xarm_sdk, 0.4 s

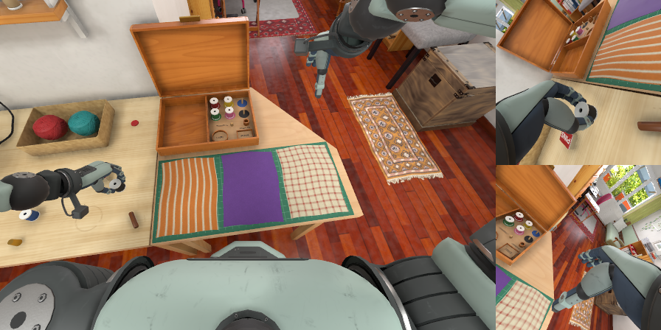R 488 -144 1067, 0 0 -100, 100 0 0, 81, tips 13 -10 103, 18 89 104, 3 90 105, -11 90 102. L 335 376 831, 0 0 -100, -94 35 0, 23, tips 12 -20 104, 20 -55 106, 5 -56 105, -8 -35 48. Base. Head 0 62. Camera 116 1 1362, 47 0 -88, 0 -100 0
right.set_servo_cartesian([488.5, -144.3, 1067.4, -180.0, 0.0, 90.0])
right.set_gripper_position(850)
right.move_thumb(12.5, -10.3, 103.3)
right.move_index(17.8, 89.0, 104.3)
right.move_middle(3.3, 89.6, 105.3)
right.move_ring(-10.6, 89.9, 102.2)
left.set_servo_cartesian([335.1, 375.6, 831.1, -179.9, -0.2, -110.4])
left.set_gripper_position(242)
left.move_thumb(12.4, -20.0, 104.2)
left.move_index(19.7, -55.0, 105.7)
left.move_middle(5.4, -55.9, 105.2)
left.move_ring(-8.2, -34.7, 47.9)
base.move(0.0, 0.0, 0.0)
head.move(-0.1, 62.1)

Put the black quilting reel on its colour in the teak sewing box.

right.set_servo_cartesian([489.6, -144.2, 1066.8, -180.0, 0.0, 90.0])
left.set_servo_cartesian([399.9, 317.5, 848.0, -180.0, -0.4, -109.2])
left.set_gripper_position(88)
left.move_thumb(13.4, -32.9, 101.2)
left.move_index(18.7, -48.4, 103.5)
left.move_middle(5.3, -49.4, 103.2)
left.move_ring(-8.2, -36.0, 46.6)
base.move(0.1, -0.1, 0.0)
